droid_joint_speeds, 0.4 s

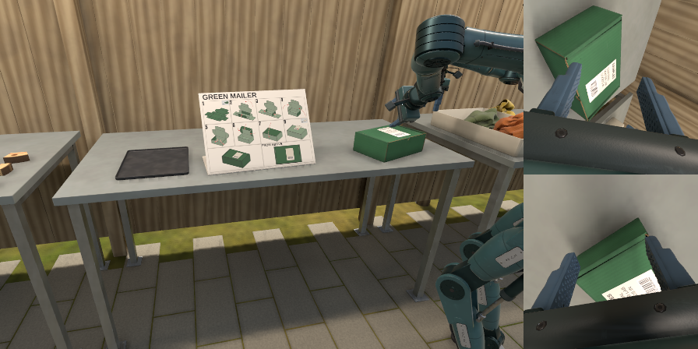R joints 66 45 -61 97 74 -103 -13, 484 -235 187, 1 0 -100, -86 52 0, 70. L joints 105 53 -128 129 17 -35 -5, 475 117 205, 67 -47 -58, 47 -33 82, 60. Torso joints 423. Base. Camera -29 1203 475, 67 -61 -42, -67 -74 1

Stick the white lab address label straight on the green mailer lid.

done
